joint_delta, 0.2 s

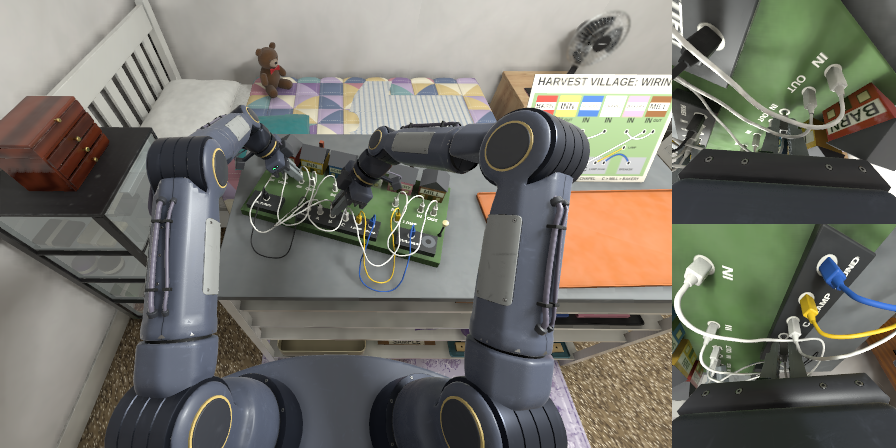R joints -6 54 7 78 8 50 -91, 537 0 77, -7 51 -86, -99 -13 0, 11. L joints -6 67 -20 47 33 64 -95, 676 113 60, 11 -51 -86, 98 21 1, 11. Torso joints 540. Base. Head 0 54. Camera 37 0 698, 58 0 -81, 0 -100 0

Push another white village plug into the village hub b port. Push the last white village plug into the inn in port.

R504510500500499490495489 L505509502497500494496489 B500500500
